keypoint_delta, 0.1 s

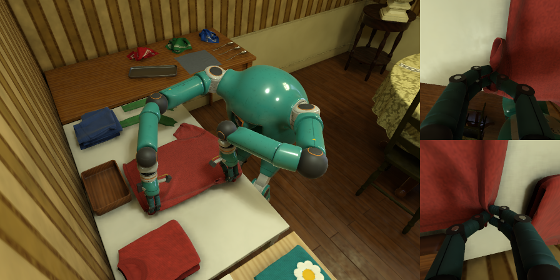R -227 926 561, -3 97 -25, 53 -19 -82, 0, tips 0 -8 146, 12 5 147, -12 4 147. L 70 888 680, 7 99 -9, -52 12 84, 0, tips 0 8 145, 12 -5 147, -12 -3 146. Base. Camera 958, 0 71 71, 100 1 0

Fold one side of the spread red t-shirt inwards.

R492496511509499489509497489t500515493i500487494m500488494 L487488522504499491504497491t500472482i500524486m500522487 B500500500
